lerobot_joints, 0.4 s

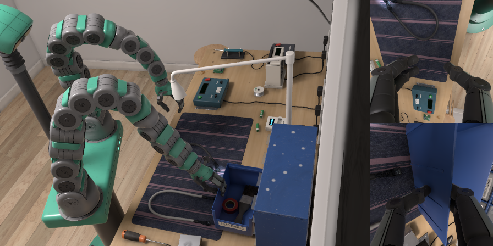R joints -7 7 -2 34 46 -5 -21, 615 -223 99, 55 -18 -82, 78 -25 58, 0, tips 0 -9 143, 12 7 145, -12 6 146. L joints 0 -1 -8 33 28 14 -37, 439 185 210, 16 -5 -99, -94 30 -17, 45, tips 0 32 145, 12 -31 146, -12 -30 146. Camera 677 -1162 1304, -11 75 -66, 99 0 -16
{"right_j1.pos": -6.5, "right_j2.pos": 7.4, "right_j3.pos": -2.1, "right_j4.pos": 34.2, "right_j5.pos": 46.2, "right_j6.pos": -5.3, "right_j7.pos": -21.1, "right_grip.pos": 0, "right_thumb_x.pos": 0.0, "right_thumb_y.pos": -8.9, "right_thumb_z.pos": 143.3, "right_index_x.pos": 11.5, "right_index_y.pos": 6.9, "right_index_z.pos": 145.5, "right_middle_x.pos": -11.5, "right_middle_y.pos": 6.3, "right_middle_z.pos": 145.6, "left_j1.pos": -0.2, "left_j2.pos": -0.9, "left_j3.pos": -8.1, "left_j4.pos": 33.3, "left_j5.pos": 28.3, "left_j6.pos": 14.3, "left_j7.pos": -36.6, "left_grip.pos": 36, "left_thumb_x.pos": 0.0, "left_thumb_y.pos": 31.7, "left_thumb_z.pos": 145.2, "left_index_x.pos": 11.5, "left_index_y.pos": -30.8, "left_index_z.pos": 146.1, "left_middle_x.pos": -11.5, "left_middle_y.pos": -30.3, "left_middle_z.pos": 146.2}

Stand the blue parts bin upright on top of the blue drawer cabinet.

{"right_j1.pos": -5.1, "right_j2.pos": 4.0, "right_j3.pos": -11.1, "right_j4.pos": 33.4, "right_j5.pos": 52.0, "right_j6.pos": 1.1, "right_j7.pos": -17.1, "right_grip.pos": 0, "right_thumb_x.pos": 0.0, "right_thumb_y.pos": 18.0, "right_thumb_z.pos": 125.9, "right_index_x.pos": 11.5, "right_index_y.pos": -15.8, "right_index_z.pos": 133.0, "right_middle_x.pos": -11.5, "right_middle_y.pos": -16.7, "right_middle_z.pos": 132.4, "left_j1.pos": -0.2, "left_j2.pos": -0.9, "left_j3.pos": -8.1, "left_j4.pos": 33.4, "left_j5.pos": 28.3, "left_j6.pos": 14.3, "left_j7.pos": -36.6, "left_grip.pos": 37, "left_thumb_x.pos": 0.0, "left_thumb_y.pos": 32.7, "left_thumb_z.pos": 144.4, "left_index_x.pos": 11.5, "left_index_y.pos": -31.2, "left_index_z.pos": 145.8, "left_middle_x.pos": -11.5, "left_middle_y.pos": -30.5, "left_middle_z.pos": 146.1}
